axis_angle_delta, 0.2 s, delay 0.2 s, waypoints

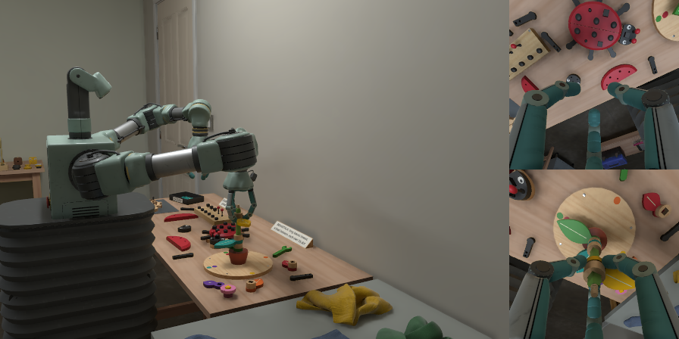R 471 -139 164, -1 0 -100, 6 -100 0, 24, tips 0 -20 146, 17 11 146, -17 10 146. L 453 184 246, -1 0 -100, 2 -100 0, 43, tips 0 29 146, 25 -15 146, -25 -14 146. Base. Camera -66 -1413 549, 42 89 -17, 91 -42 1

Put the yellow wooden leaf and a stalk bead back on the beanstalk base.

right position: 0.0 0.0 -4.1; gripper: 0.9; thumb: 0.0 1.2 -0.6; index: -1.9 -1.0 -1.1; middle: 1.8 -0.8 -0.9
left position: 0.0 0.0 0.0; rotation: 0.03 -0.12 0.99 0.5; gripper: 4.2; thumb: 0.0 -0.1 0.0; index: 0.0 0.0 0.0; middle: 0.0 0.0 0.0
